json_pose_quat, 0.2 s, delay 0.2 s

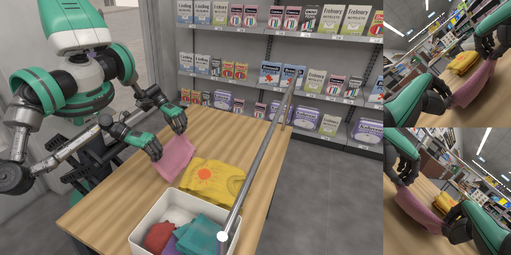R 484 -78 92, 38 10 -92, 89 23 39, 4, tips 16 40 122, 20 59 125, 4 59 125, -13 55 122, -27 57 109. L 480 95 96, 36 -10 -93, -90 24 -37, 1, tips 15 -43 122, 21 -59 125, 4 -58 125, -12 -54 121, -27 -56 109. Base. Camera 931 -614 666, -40 74 -55, 89 46 -2
{"right": {"position": [0.484, -0.078, 0.092], "rotation": [0.123, 0.599, 0.776, 0.156], "gripper": 0.004, "thumb": [0.016, 0.040, 0.122], "index": [0.020, 0.059, 0.125], "middle": [0.004, 0.059, 0.125], "ring": [-0.013, 0.055, 0.122], "little": [-0.027, 0.057, 0.109]}, "left": {"position": [0.480, 0.095, 0.096], "rotation": [0.115, -0.599, 0.778, -0.152], "gripper": 0.001, "thumb": [0.015, -0.043, 0.122], "index": [0.021, -0.059, 0.125], "middle": [0.004, -0.058, 0.125], "ring": [-0.012, -0.054, 0.121], "little": [-0.027, -0.056, 0.109]}, "base": [0.000, 0.000, 0.000]}

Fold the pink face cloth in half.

{"right": {"position": [0.504, -0.081, 0.120], "rotation": [0.152, 0.593, 0.767, 0.192], "gripper": 0.000, "thumb": [0.016, 0.045, 0.120], "index": [0.020, 0.055, 0.123], "middle": [0.004, 0.057, 0.124], "little": [-0.027, 0.057, 0.110]}, "left": {"position": [0.500, 0.092, 0.125], "rotation": [0.144, -0.593, 0.769, -0.191], "gripper": 0.000, "thumb": [0.016, -0.048, 0.120], "index": [0.020, -0.054, 0.124], "middle": [0.004, -0.056, 0.124], "little": [-0.027, -0.057, 0.109]}}
